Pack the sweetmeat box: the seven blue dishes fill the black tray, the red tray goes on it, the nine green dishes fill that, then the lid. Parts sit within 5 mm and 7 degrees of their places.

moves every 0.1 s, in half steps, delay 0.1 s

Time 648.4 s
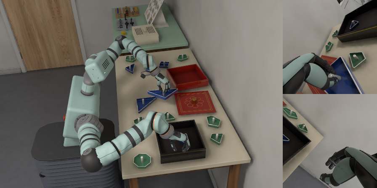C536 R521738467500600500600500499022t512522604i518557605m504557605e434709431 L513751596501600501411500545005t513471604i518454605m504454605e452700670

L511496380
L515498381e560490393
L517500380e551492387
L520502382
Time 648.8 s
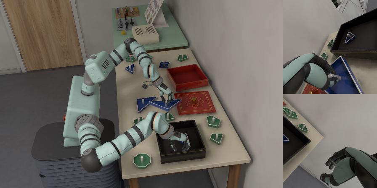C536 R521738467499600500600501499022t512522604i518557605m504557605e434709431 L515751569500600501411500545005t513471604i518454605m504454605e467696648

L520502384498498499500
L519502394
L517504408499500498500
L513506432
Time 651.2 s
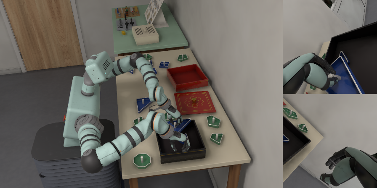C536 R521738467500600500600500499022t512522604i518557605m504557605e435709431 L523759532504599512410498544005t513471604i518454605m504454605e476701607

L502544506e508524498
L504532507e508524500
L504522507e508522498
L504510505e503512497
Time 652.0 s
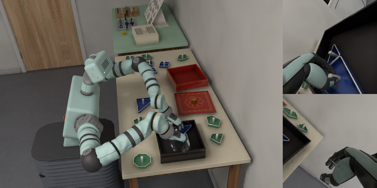C536 R521738467500600500600500499022t512522604i518557605m504557605e434708431 L525771533504599512410499544005t513471604i518454605m504454605e478706607

R496496514499496498500 Lt500498500i500501500m500501500
R495496526499490498500 L499496502t500501500i500499500m500499500
R495496541500484500500 Li500499500m500498500
R497500555500480500500 Lt500502500i500498500m500498500
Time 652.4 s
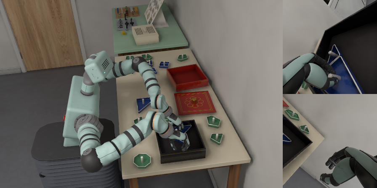C536 R521738468500600500600500501022t512522604i518557605m504557605e435708431 L525771533504599512410498544006t513472604i518453605m504453605e478706607

R499502569500476500500 Lt500502500i500497500m500497500
R501504577500472500500 Lt500504500i500496500m500496500
R503506580500470500500 L496492501t500503500m500497500
R503508580500470500500 L496486501t500501500i500496500m500496500
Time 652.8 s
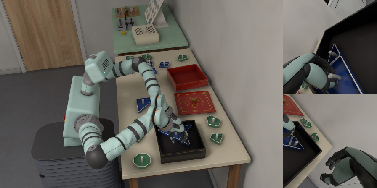C536 R521739483500600499598500521022t512522604i518557605m504557605e440706434 L525771533504599512410498544012t513475604i518450605m504450605e478706607

R501508583500472500500e543476527 L497472503i500497500m500496500
R500508585502472499500e542472531 L497460505t500501500i500496500m500496500
R495508585502472499500e544482531 L495452512499498498500m500497500
R491510584502474499500e544486531 L495454524500494500500
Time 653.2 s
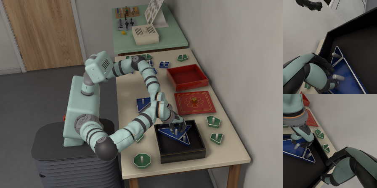C536 R522741499500600499592501539022t512522604i518557605m504557605e449701439 L525767534504599512410498544017t513476604i518446605m504446605e478703608

R487512585500474500500 L492466552498486501500
R483512584500474500500 L486480581498478501500
R479512585502474499500 L485488604498472501500
R476510584502474499500 L486492617498468501500
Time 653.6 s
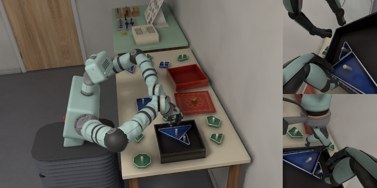C536 R520744518500600499582501557022t512522604i518557605m504557605e458697447 L524760542504599512407499537021t513477604i518444605m504444605e475697617

R473512581502476499500 L485494619499468502500t500501500
R470514577500476500500 L483496620501468502500
R466512577500474500500e538492543 L483498620501466502500e467480572
R462512576502474499500e534492546 L485498621501466502500e464484571
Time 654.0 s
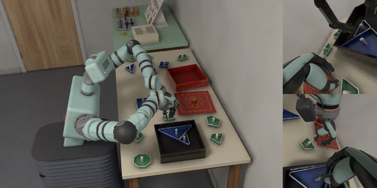C536 R514748538500600499568501574022t512522604i518557605m504557605e467696455 L520759570501600510401500512021t513478604i518444605m504443605e470691635

R457512575502476499500 L485500621498466501500
R457514573500476500500 L490500622498466501500
R454516570501474502500 L494502623501466502500
R451514568502474501500 L498502621501466502500
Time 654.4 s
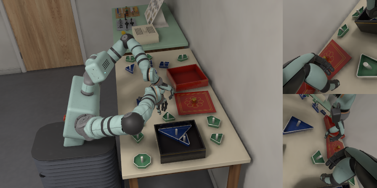C536 R506752554500600499552501585022t512522604i518557605m504557605e474694465 L517759596499600507401500487021t513478604i518444605m504443605e460689652

R451514568502474499500 L497500620500468500500
R453514568502472499500 L495500620500468500500
R456516571500470500500e531508564 L492502621500466500500
R461518572500472500500 L489502620500468500500
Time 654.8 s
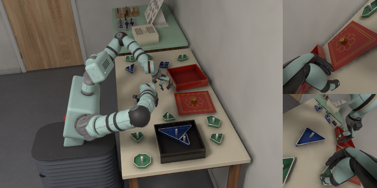C536 R495756570500600499534501594022t512522604i518557605m504557605e481695477 L516760623497600505407499463021t513478604i518444605m504443605e450692667

R465516575502472499500 L482502618501468498500
R470516575502472501500 L476504617501468498500e448522542
R474518576502472501500 L471504617500468500500e445522539
R476518576502472499500 L469502615500468500500e446528537
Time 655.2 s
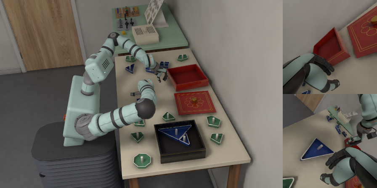C536 R488760587500600499512501599022t512522604i518557605m504557605e487698493 L512761649497600503419499442021t513478604i518444605m504443605e437697678

R476518576502472499500 L469502615501468498500
R479518573502474499500 L471504615501468498500
R483516563502478499500 L473504616500466500500
R484514553502480499500 L475504616502466499500
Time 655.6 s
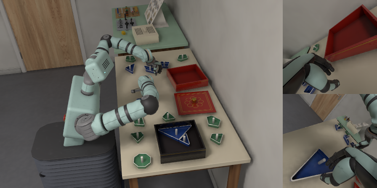C536 R483764602500600499493501600022t512522604i518557605m504557605e490707510 L506762671497600502433499426021t513478604i518444605m504443605e424704686

R487512541502486499500 L479502614501466498500
R491508528502490499500 L482504618501466498500
R495502512 L482504618502468499500
L482504618502468499500
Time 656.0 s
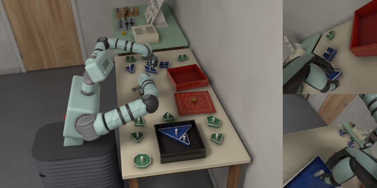C536 R480768614500600499479501598022t512522604i518557605m504557605e490713520 L501764700498600499457499410022t513478604i518444605m504443605e417708689

L482504616501468498500
L483506613503468497500
L485506604503470497500
L486504589503474497500
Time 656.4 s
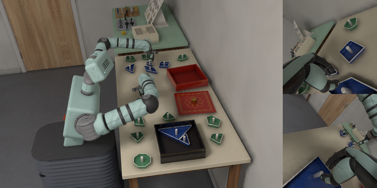C536 R480768614500600500478500598022t512522604i518557605m504557605e490714520 L497766726499600499480498402022t513478604i518444605m504443605e419709689

L490504567503482497500
L493502546504488499500
L494498523
L497496505502498499500
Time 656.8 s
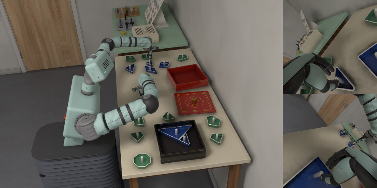C536 R480768614500600500478500598022t512522604i518557605m504557605e490713520 L495768742500600499494499400022t513478604i518444605m504443605e425710688

hold
hold
hold
hold
L498494494
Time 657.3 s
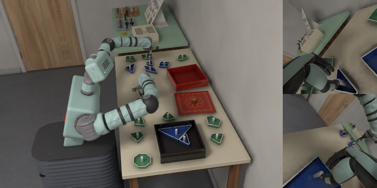C536 R480768614500600500478500598022t512522604i518557605m504557605e490713520 L495768743500600500495500400022t513478604i518444605m504443605e426710688

L498494492
hold
hold
R498506499
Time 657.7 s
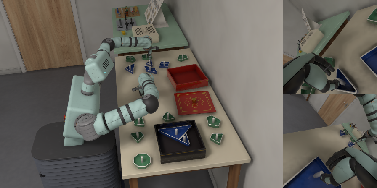C536 R480768614500600500478500598022t512522604i518557605m504557605e490714520 L495768742500600500495500400022t513478604i518444605m504443605e425710688

R498516499
R499526498e502516506
R499532496t500503500i500498500m500497500
R497524497t500505500i500496500m500495500
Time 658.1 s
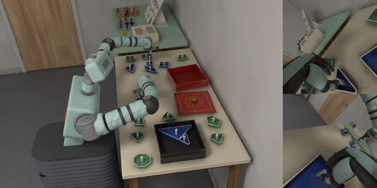C536 R480773614500600500478500598022t512522604i518557605m504557605e491715520 L495768742500600500495500400022t513478604i518444605m504443605e425710688

R498514499t500505500m500495500
Rt500504500i500496500m500495500
Rt501500500i500496500m500495500
Rt500499500i500496500m500495500
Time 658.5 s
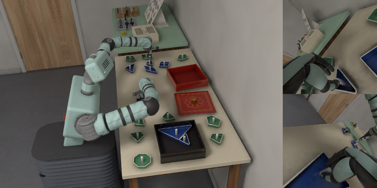C536 R480776614500600500478500598012t513527605i518552605m504551605e491717521 L495768742500600500495500400022t513478604i518444605m504443605e426710688

Ri500496500m500495500
Ri500496500m500495500
Ri500496500m500499500
Ri500495500
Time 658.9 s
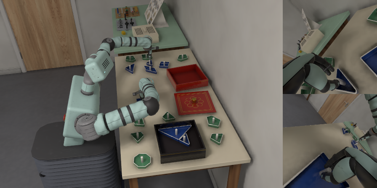C536 R480776615500600500478500598009t513525605i518547605m504546606e491717521 L495768742500600500495500400022t513478604i518444605m504443605e426710688

Ri500495500
R499498496t500505499i500498499m500497499
Rt501509498i499497498m500496499
Rt501507498i500498498
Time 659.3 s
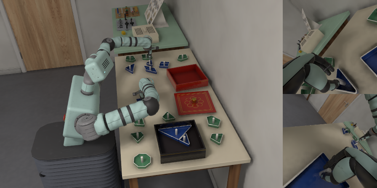C536 R480776614500600500478500598007t513526605i518545606m504546606e491717521 L495768742500600500495500400022t513478604i518444605m504443605e425710688

Rt500507498
R498486499m500497498
R497470497502500499500
R497448497i499497499
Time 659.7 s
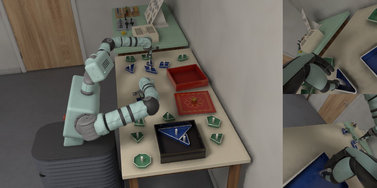C536 R480775614500600500478500598006t513527604i518545605m504545606e491717521 L495768742500600500495500400022t513478604i518444605m504443605e426710688

R498428494500502500500
R502428485500510500500t500507498
R506444469500520500500t501508498i500496499m500496499
R512462449500532500500t501509497i500495498m500496498e489442453 L499496496
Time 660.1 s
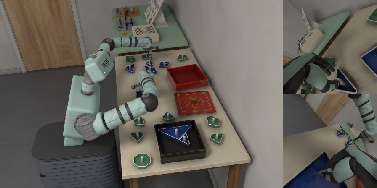C536 R481761612500600500484500599006t513527604i518545605m504545605e490709518 L495768742500600500495500400022t513478604i518444605m504443605e425710688

R521470429500546500500
R524472418500554500500t500509498i499495498m500495498
R523474414500556500500
R523476414498558501500
